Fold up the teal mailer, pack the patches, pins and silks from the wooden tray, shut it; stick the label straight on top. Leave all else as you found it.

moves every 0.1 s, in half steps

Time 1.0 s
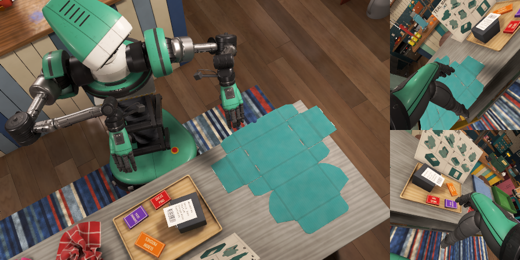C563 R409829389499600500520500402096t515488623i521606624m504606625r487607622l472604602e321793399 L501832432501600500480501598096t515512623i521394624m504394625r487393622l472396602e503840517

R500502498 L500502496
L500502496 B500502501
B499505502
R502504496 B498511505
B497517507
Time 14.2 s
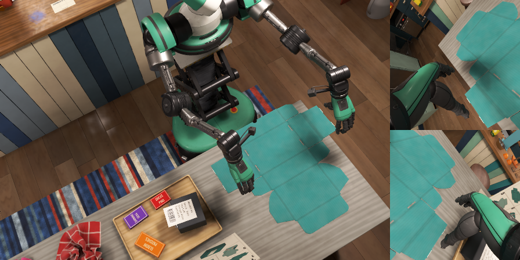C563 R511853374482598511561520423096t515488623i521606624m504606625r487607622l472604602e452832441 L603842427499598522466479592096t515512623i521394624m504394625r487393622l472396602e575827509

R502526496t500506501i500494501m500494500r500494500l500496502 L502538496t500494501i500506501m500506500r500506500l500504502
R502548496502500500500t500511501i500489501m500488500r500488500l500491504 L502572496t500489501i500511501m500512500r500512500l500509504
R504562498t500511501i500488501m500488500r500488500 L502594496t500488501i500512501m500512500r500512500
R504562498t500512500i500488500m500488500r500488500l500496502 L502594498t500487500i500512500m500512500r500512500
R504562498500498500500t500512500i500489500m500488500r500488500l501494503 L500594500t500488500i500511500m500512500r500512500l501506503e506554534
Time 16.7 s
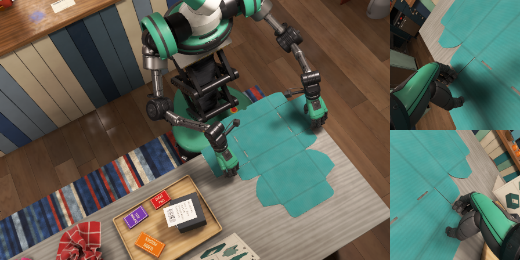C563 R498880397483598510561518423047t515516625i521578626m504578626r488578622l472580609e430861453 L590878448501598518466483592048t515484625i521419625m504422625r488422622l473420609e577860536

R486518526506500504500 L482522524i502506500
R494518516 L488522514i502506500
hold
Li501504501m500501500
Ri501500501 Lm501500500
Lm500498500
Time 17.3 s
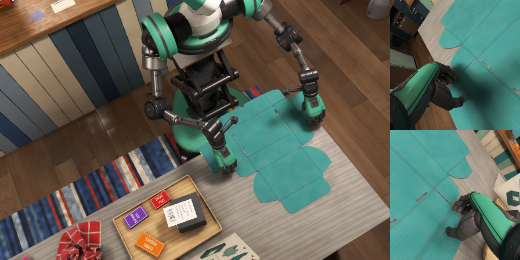C563 R497881400483598511560519422046t515516625i521576625m504578626r488578622l472580609e428863455 L588878450501598519466482592045t515484625i521422626m504425625r488422622l473420609e577861539

R500498508500502500500t500496500i502504501m500504500r500504500l500503500 L502506502502502510500m500497500
R496466520494508494500i502505500 L510478502494500526500i501504500
R508444538490510488500t500497500i502505500r500503500l500503500 L518456498488498538500
R530442560490508484500i501504500 L524446492484496544500
R554464578492504484500i501504500 L524458484484496544500i501498500
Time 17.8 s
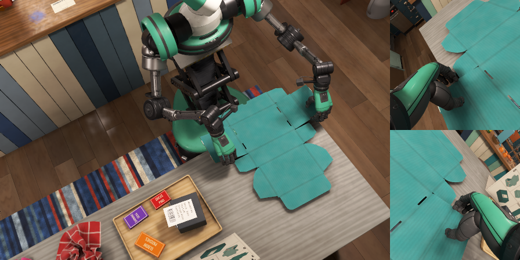C563 R498872406491599506556510418053t515512625i520580626m504582626r488582622l472584609e426865457 L591871450479597512468482593044t515484625i521428625m504422625r488422622l473420609e578860538

R572484588494502486500 L526470474482496544500i501496500
R576500584494502488500i499500500 L534478468484494544500i499496500
R578508584496502488500 L536486466484492544500
R576516584498502490500i499498500 L536488462482492542500
R574524582498504494500 L536492462480490540500
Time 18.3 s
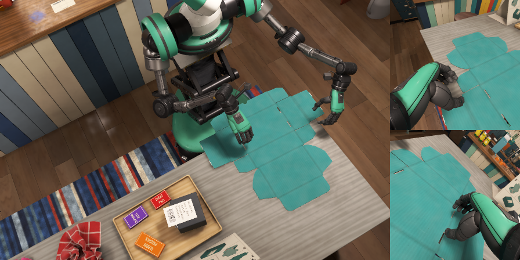C563 R519871430503600500554499416055t515512625i521582626m504582626r488582622l472584609e435870463 L597864442441581494470486594046t515484625i521423626m504422625r488422622l473420609e577856531

R566534570498506498500 L536494458480490540500
R552542554500508500500 L536498458482488540500
R534552534502508504500e512510520 L536500456482488540500
R518558516502508506500e500510516 L536502454480486540500
R508548506e492508512 L528502462484488530500
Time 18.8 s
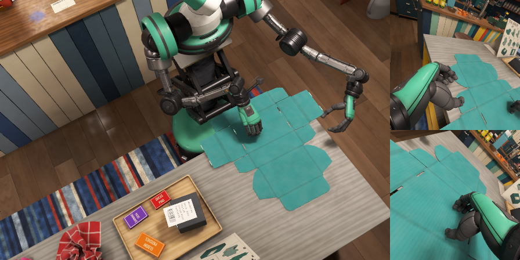C563 R528880441501600500549500413054t515512625i521581626m504582626r488582622l472584609e442873468 L604861432420556477466490594046t515484625i521423626m504422625r488422622l473420609e578848523

R502528500 L516506478492492516500
R500524500502500502500
hold
Rm500499500
hold
Ri500499499
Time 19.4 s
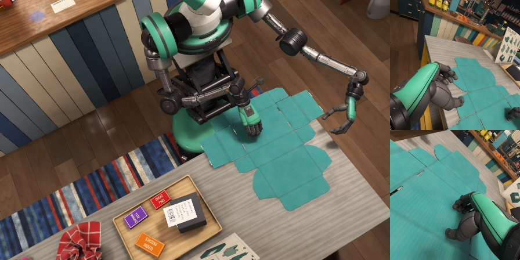C563 R528881441501600500548499412055t514512624i521582626m504582625r488582622l472584609e442873468 L605861430418550472464491593046t515484625i521423626m504422625r488422622l473420609e578847522

Rt502500500 L508506492
L510508492
Rm501499501
hold
hold
R510518508492504496500i500500501 L506512492500502504500
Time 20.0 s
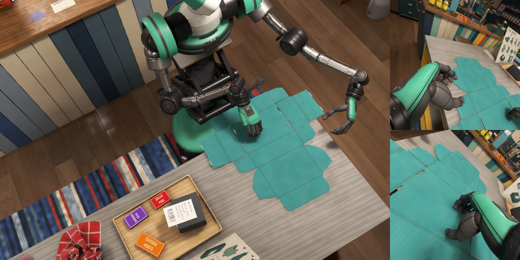C563 R528881441501600500548499412054t514512624i521581625m504582625r488582622l472584609e442873468 L605861430418550472464491593046t515484625i521423626m504422625r488422622l473420609e578846521

R518516516482506492500t502500501 L506518490498502506500
R520516518476506488500 L506520488498500508500
R514516512476504488500t506500501 L506520488498500506500
R506516506476502488500t507501501m500500501 L506520488498500506500
R502518504474500486500t508501500 L506522486498500508500
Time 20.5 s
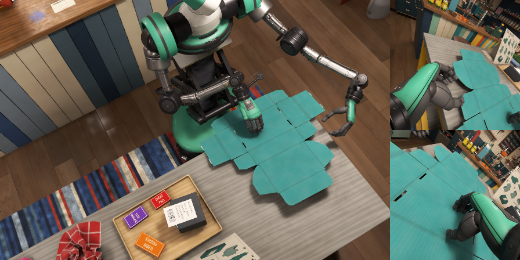C563 R531881444509598483544481412054t512512624i521581626m504581625r488582622l472584609e439875471 L605863429415545473465491593046t515484625i521423626m504422625r488422622l473420609e578844520

R500518502474500486500m500501501 L506524486498500508500
R500518502474500488500t507502500 L506524488498498508500
R502518500474500488500 L506522488496498506500
R502518500474500488500m500502500 L506524488498498508500
R502520498474500486500t504502500 L506524486498500508500
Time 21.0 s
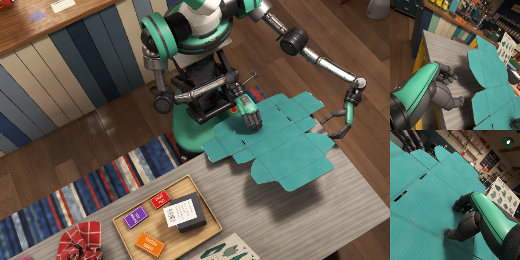C563 R531881445521589459540454420054t516511624i521581626m504580626r488582622l472584609e431877473 L604867428413538470465491593046t515484625i521423626m504422625r488422622l473420609e578843519

R502520496476500488500i500501499e470502502 L502524482498500508500
R502518494484500492500t504503500m500502500 L478520468496504510500
L448516452496508512500
L426508444494510514500
Rt503503501i501500501m500502501 L420506448496508514500
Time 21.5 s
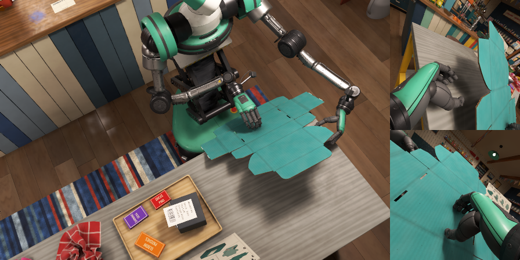C563 R530881446526582449537443427055t516511624i521581625m504581625r488582622l472584609e427877473 L595869423409531473469492595046t515484625i521423626m504422625r488422622l473420609e574844515

L426502458496506512500
L434494468496504510500
Rt502503500 L444486480496504508500
L454482488496504506500
R508516488510500506500 L476492490496504502500
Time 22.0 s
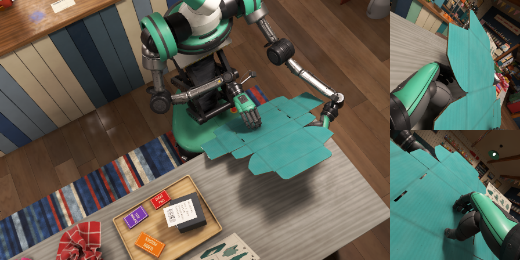C563 R530881446526582449537443426055t516512625i521581625m504581625r488582622l472584609e427877473 L575865417405522476474493596046t515484625i521423626m504422625r488422622l473420609e563855515

R508514484520500512500 L496508488496502498500
R510514484528500516500t502503500 L508516484496502496500
R508514484528500518500t501503500 L510518484496502496500
R508516486530500518500 L510518484496502494500
R506518486530500518500t498499500 L510518484496502492500t502502500
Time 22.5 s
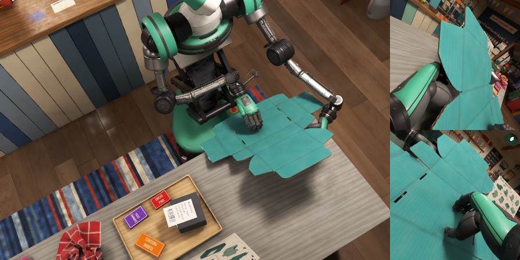C563 R531880445519591464541459418051t517514625i521580625m504581625r488582622l472584609e434877472 L574866416405523477476498597045t513483624i521423626m504422625r488422622l473420609e564853513

R506520486532500518500t498498500i501502501m500503501 L508518486496502492500t503502500
R506522486532498518500e528492494 L506520488496502494500t503503500
R506524488534498520500e528490490 L506524490496500494500t504503500
R504528488534498520500m500504501e526484482 L504524490496500492500t504504500
R504530488534500520500i502504501e524480474 L502524492496502492500
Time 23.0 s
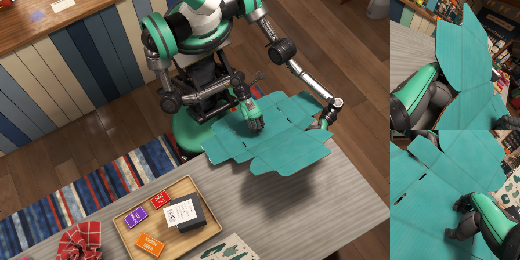C563 R532880444508599486544484412052t516513625i520579625m504580625r488582622l472584609e442874470 L575870415406527478478504598045t513482624i521423626m504422625r488422622l473420609e565851512

R504530490532498518500e518476470 L500518492496502492500t505504500
R502528492524498514500i502504501e510484482 L488502504490506486500
Ri502505501e502496494 L476484518482510480500t506503501
Rm500505502 L472472530478512476500e474574550
Ri501507501 L476472534482510480500e486562554
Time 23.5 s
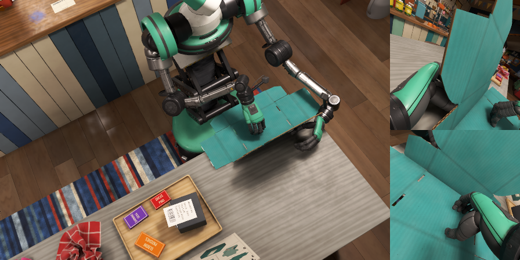C563 R532881443501600501545501411052t516513625i521578625m504580625r488582622l472584609e445870465 L571869419409535480485516598047t515485624i521423626m504422625r488422622l473420609e562859517

Ri501507500 L484484522490506488500t505502500e494542542
R500522496i501507500
Ri501507500
Ri500506500
Rm499505501 L504506494t502503500
Lt501503500
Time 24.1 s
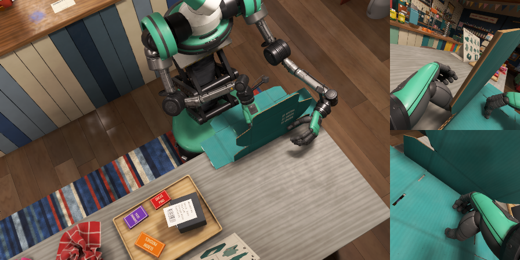C563 R532881444500600501545501411054t516513625i522582626m504581625r488582622l472584609e445870465 L568866423411541481490524597046t517484624i521423626m504422625r488422622l473420609e561862521

hold
Lt500503500
R500524494i500505500
R500526494 L504504502496498496500t500503500
L500500518490496488500t500503500e496540550
Ri500505500m500505502 L492500532486496482500e498550572
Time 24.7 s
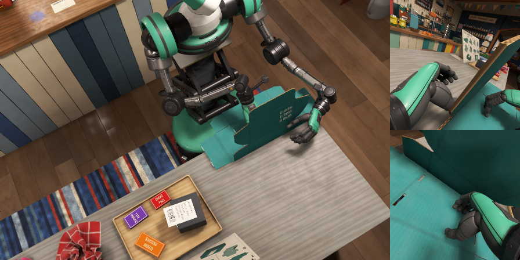C563 R532881444501600501545501411054t516513625i521582625m504581625r488582622l472584609e445870465 L567865426414545477490529595046t516483624i521423626m504422625r488422622l473420609e561865523

L484506538484496480500e500550580
Rt499499499 L484510528488498486500e498536564
Rm501505502 L492510514
L510508486504500506500
L528508456516496522500t501505500
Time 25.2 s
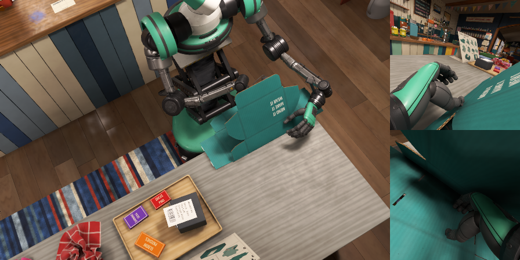C563 R532881444501600501545500411055t515512624i521582625m504582625r488582622l472584609e445870465 L565865430417549474491534594047t516484624i521423626m504422625r488422622l473420609e562870533

Rt500500501 L542512436524494530500e522462456
Ri500504501 L546524430526490530500t499503500e530452458
Ri499504501m501505503 L546540432526488526500e522454462
Rt500501500 L546554436524482524500
L536552450520484518500t499500501
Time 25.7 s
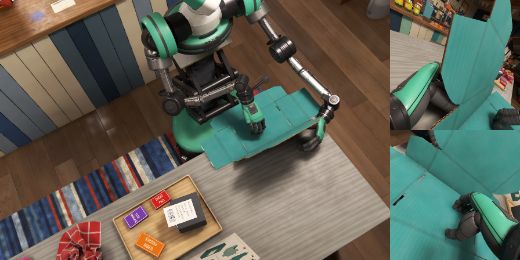C563 R532881444501600501545500411055t515512625i521582626m504581625r488582622l472584609e445870465 L573870417409534475478513597050t516487624i521423626m504422625r488422622l473420609e567857519

Ri499504500 L524534468t499499500
L514516484504496502500t499498500
Lt499498500
Lt500498500
Rm500506502
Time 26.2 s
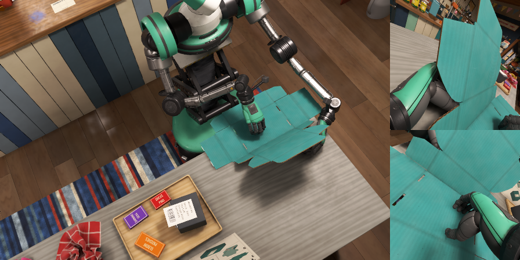C563 R532881443501600500545500411054t515513624i521582626m504581625r488582622l472584609e445870465 L575873414409531473474507596047t515485625i521423626m504422625r488422622l473420609e567854517

hold
L506510488
Ri500503499
Rm500507502 L506510488
Ri500502500
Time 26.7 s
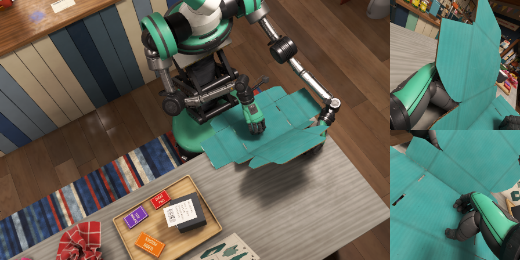C563 R532881443500600501545501411056t515512624i521585625m504581625r488582622l472584609e445870465 L575873414409531473474507596047t515484625i521423626m504422625r488422622l473420609e567853516

Ri500499500
R498526496506500504500i500497501
R498520496t500496500i500501500m500511502r500504500l500503500
R492488496504494498500t500489500i500507500m501519502r500509500l500508499
R482456492502488492500t500485500i500514500m501526501r500514500l500512497
R460440472498486490500t500486500i500513500m500522498r500513500l500511496
R440448456498490492500m499504498r500509500l500507497 Ll499500500
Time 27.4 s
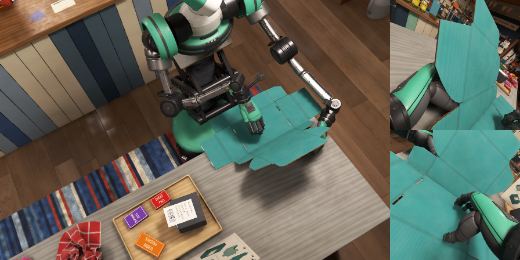C563 R530875443504600501549499413084t515500625i521595626m505602627r488593622l472594607e441870463 L575873413409531473474507596047t515484625i521423626m504422625r488422622l474420609e567854516

R424464442498494496500i500502500m499495499
R418476434m500493500 Ll498500500
R418488430500500502500m500496500e424486488
R420496430500502504500
R424502434500502506500
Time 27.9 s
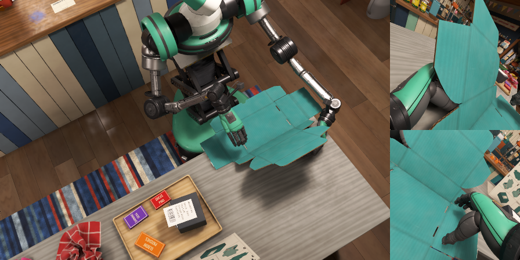C563 R508867426506600500552497415090t515494625i521599625m504600625r488599622l472599605e424867460 L575873414409531473474507596047t515484625i521423626m504422625r488422622l473420609e567853516

R428508436500502506500
R434520438500502506500
R440530442 Ll499500501
R454542456500502504500
R470548470
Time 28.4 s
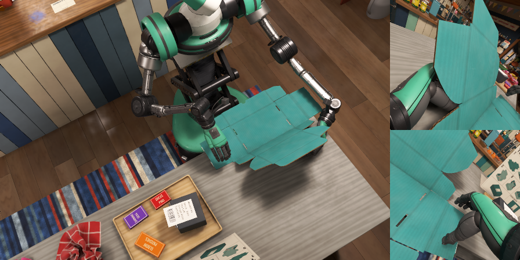C563 R493871413502600499551498414090t515494625i521599625m504600625r488599622l472599605e411865461 L575873414409531473474507596047t515484625i521423626m504422625r488422622l473420609e567853516

R486552484502500502500 Ll498500500
R496552492502500502500
R500552496
R500550496500500502500
R500536498m500500501
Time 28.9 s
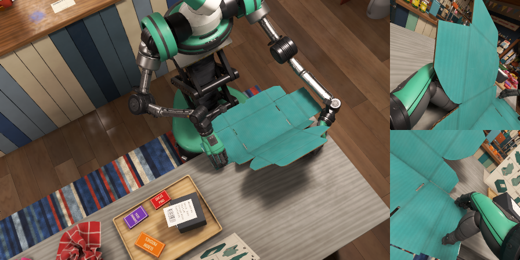C563 R490882410501600499551498414090t515494624i521599625m504598624r488599622l472599605e408867465 L575873414409531473474507596047t515484625i521423626m504422625r488422622l472419610e567853516

hold
R500536498t500501500
Rm500501502 Ll499501499
Rt501502500
Rt501503500 L500496500498504498500
Rm500502502 L486476518490510490500
